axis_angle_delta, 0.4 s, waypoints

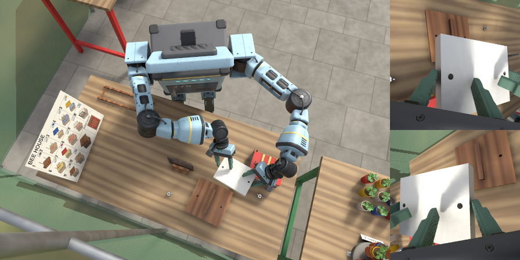R 518 130 233, 61 11 -79, -35 -85 -39, 55. L 595 238 233, 8 -62 -78, -70 -59 40, 55. Base. Camera 792 11 1540, -34 -1 -94, 6 100 -3

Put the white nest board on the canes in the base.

right position: 0.2 0.1 0.2; rotation: 0.71 -0.67 0.23 0.9; gripper: 5.3
left position: -0.3 -0.4 0.1; rotation: -0.48 0.42 -0.77 1.0; gripper: 5.4
base: 0.2 1.3 2.3
